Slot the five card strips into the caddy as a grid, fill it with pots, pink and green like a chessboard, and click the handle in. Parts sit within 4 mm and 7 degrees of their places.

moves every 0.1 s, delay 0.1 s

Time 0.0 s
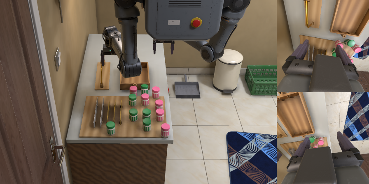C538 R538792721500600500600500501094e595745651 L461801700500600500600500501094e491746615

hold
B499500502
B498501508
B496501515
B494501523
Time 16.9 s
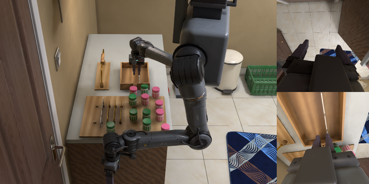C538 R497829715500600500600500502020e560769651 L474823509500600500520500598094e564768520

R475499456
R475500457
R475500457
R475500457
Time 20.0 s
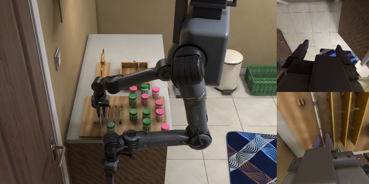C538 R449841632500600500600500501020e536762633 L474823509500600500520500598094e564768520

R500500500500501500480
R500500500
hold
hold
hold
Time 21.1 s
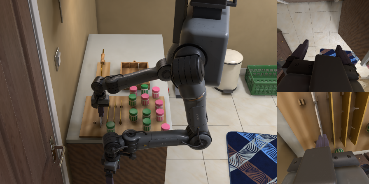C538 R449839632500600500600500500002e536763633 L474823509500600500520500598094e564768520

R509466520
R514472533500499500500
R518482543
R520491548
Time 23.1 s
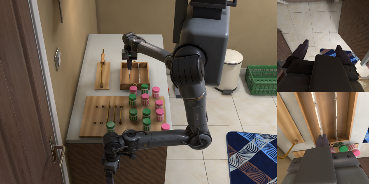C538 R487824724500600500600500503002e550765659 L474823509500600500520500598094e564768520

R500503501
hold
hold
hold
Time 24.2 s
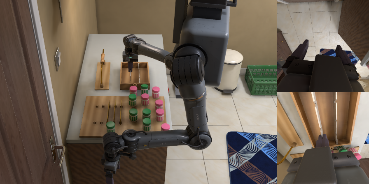C538 R488829724500600500600500503002e550765659 L474823509500600500520500598094e564768520

R499512500
R500517500e500499505
R500521500e500498506
R501520500500500500500e497499504
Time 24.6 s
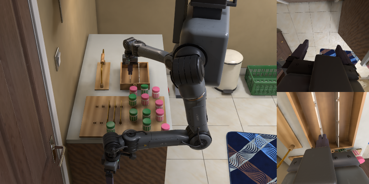C538 R488835724500600500600500503002e550765660 L474823509500600500520500598094e564768520

R500515500
R500508500
R500502500500500500500
R500500500
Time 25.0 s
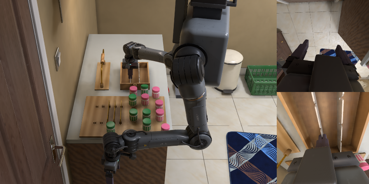C538 R488841724500600500600500503002e549764661 L474823509500600500520500598094e564768520

hold
R500500500500500500518
hold
hold
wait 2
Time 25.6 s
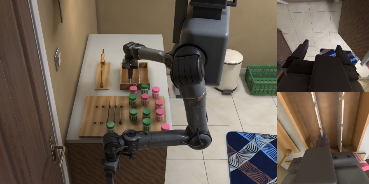C538 R488842724500600500600500503010e549764661 L474823509500600500520500598094e564768520

hold
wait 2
R500491500
R500481498
R497474490
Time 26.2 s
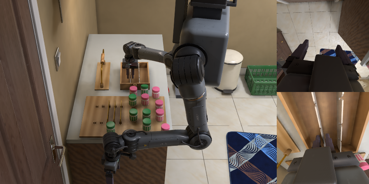C538 R488840724500600500600500503020e549765661 L474823509500600500520500598094e564768520

R492471479
R487479465
R484489455
R483496449
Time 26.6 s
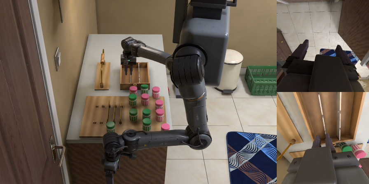C538 R484829715500600500600500503020e552767655 L474823509500600500520500598094e564768520

R483499449500501500500
R482501450
R482501451
R482500451
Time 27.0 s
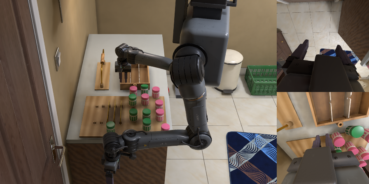C538 R477828693500600501600500502020e556768648 L474823509500600500520500598094e564768520

R483500450499500500500
R483500450499501500500
R482500450
R482500451
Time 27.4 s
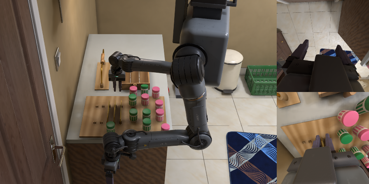C538 R469828670500600500600500501020e555768644 L474823509500600500520500598094e564768520

R482501451
R483504451
R484507454
R489511468
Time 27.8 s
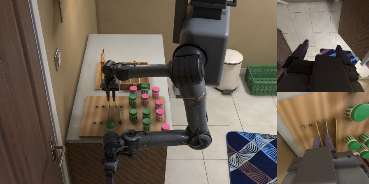C538 R461829648500600500600500501020e551768641 L474823509500600500520500598094e564768520

R494513483
R498509494
hold
R500500500
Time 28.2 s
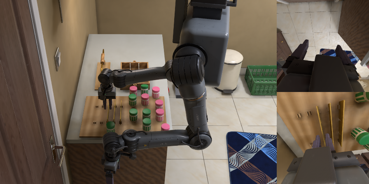C538 R458833639500600500600500501020e547767637 L474823509500600500520500598094e564768520

hold
hold
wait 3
R500507500
R500514500
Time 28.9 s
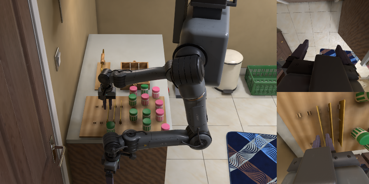C538 R458833639500600500600500501020e547767637 L474823509500600500520500598094e564768520

R500517500
R500516500
R500509500
R500503500
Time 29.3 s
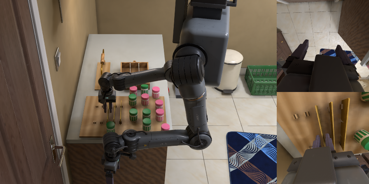C538 R458840639500600500600500501020e546766636 L474823509500600500520500598094e564768520

hold
R500500500500501500480
hold
hold
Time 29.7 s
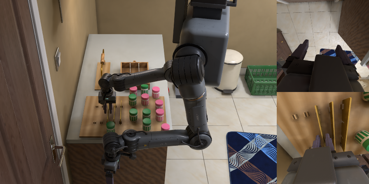C538 R458841639500600500600500500020e546766635 L474823509500600500520500598094e564768520

hold
hold
hold
hold
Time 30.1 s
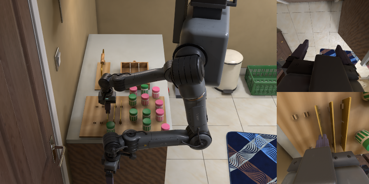C538 R458841639500600500600500500002e546766635 L474823509500600500520500598094e564768520

hold
R500491500
R500481501
R502472506500502500500
R504466514500505500500
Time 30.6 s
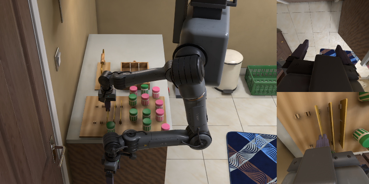C538 R458835639500600500600500500002e546766636 L474823509500600500520500598094e564768520

R508471526500510499500
R512481536500515499500
R514490542500518500500
R515497543500518500500
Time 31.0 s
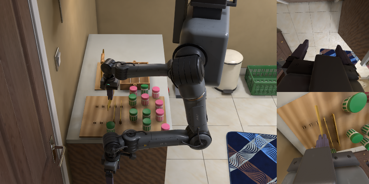C538 R462824652500600500598500482002e550768642 L474823509500600500520500598094e564768520

R515499543501517500500
R514499543501518500500
R514499544500518500500
R514499543500517500500
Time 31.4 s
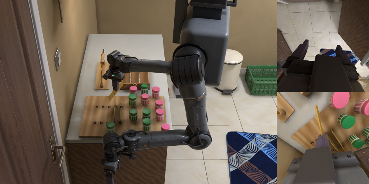C538 R469823671500600500590500455002e554768646 L474823509500600500520500598094e564768520

R514499543500517499500
R514498543501518499500
R514498544501518500500
R515499543500517500500
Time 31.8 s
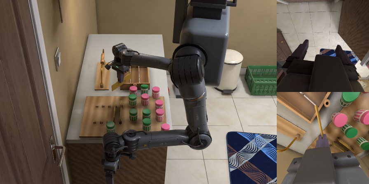C538 R475823691500600500574500433002e553768650 L474823509500600500520500598094e564768520

R515499543500518500500
R514498543501518500500
R514499543501517500500
R514499543500517500500
